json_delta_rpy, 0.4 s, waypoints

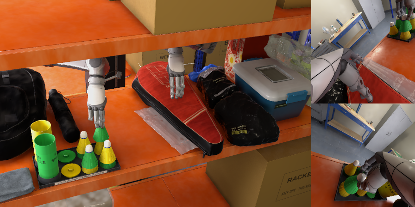R 712 -423 147, 6 -4 -100, 86 -51 7, 20, tips 15 29 134, 26 67 136, 7 64 135, -11 43 71. L 680 -64 186, 0 0 -100, -92 40 0, 104, tips 9 10 133, 25 -112 135, 6 -113 135, -11 -113 131. Base. Camera 1847 -938 1064, -69 47 -55, 53 84 5

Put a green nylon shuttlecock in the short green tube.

{"right": {"position": {"x": 7.7, "y": -40.8, "z": 79.1}, "rotation": {"roll": 0.0, "pitch": 0.1, "yaw": 0.1}, "grip": 0.05, "thumb": {"thumb_x": 0.1, "thumb_y": 8.4, "thumb_z": -1.9}, "index": {"index_x": -0.8, "index_y": -3.8, "index_z": -1.4}, "middle": {"middle_x": 0.0, "middle_y": -3.3, "middle_z": -0.8}, "ring": {"ring_x": 0.0, "ring_y": 0.0, "ring_z": -4.7}}, "left": {"position": {"x": 0.0, "y": 0.2, "z": 0.0}, "thumb": {"thumb_x": 0.0, "thumb_y": -0.1, "thumb_z": 0.0}, "middle": {"middle_x": 0.0, "middle_y": 0.1, "middle_z": 0.0}, "ring": {"ring_x": 0.0, "ring_y": -0.1, "ring_z": 0.0}}, "base": {"forward": -0.2, "left": 0.0, "turn_left": 0.0}}
